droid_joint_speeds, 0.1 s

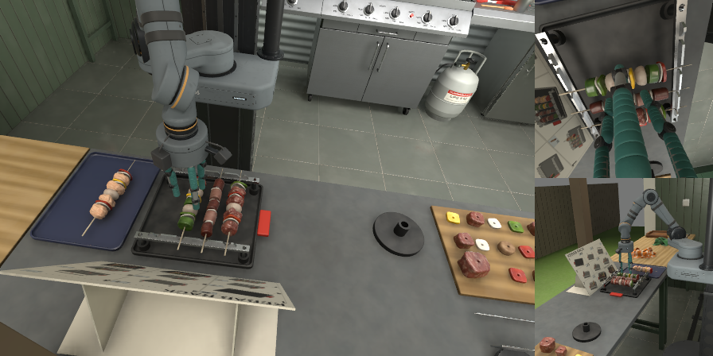R joints 45 -73 28 118 -10 39 75, 461 43 902, 0 0 -100, -85 -53 0, 58. Torso joints 757. Base. Camera 924 232 1499, -68 -1 -73, -12 99 9

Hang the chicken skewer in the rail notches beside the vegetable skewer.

[0.36, 0.14, -0.24, 0.22, -0.02, 0.01, -0.40, 0.44, 0.000, 0.000, 0.000, 0.00]
